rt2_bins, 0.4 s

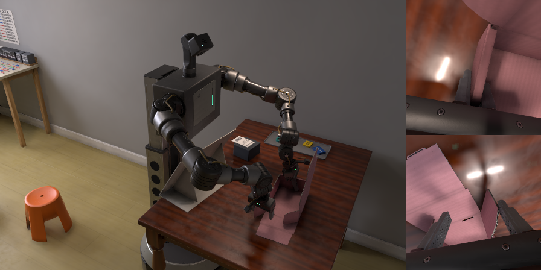R 533 -182 53, -2 35 -94, -99 11 6, 80. L 606 116 22, 38 3 -92, 8 -100 0, 10. Base. Camera 921 -1432 1184, -42 76 -50, 87 49 1

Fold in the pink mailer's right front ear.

0 178 137 128 121 122 134 69 128 128 128 128 128 128 233 128 128 128
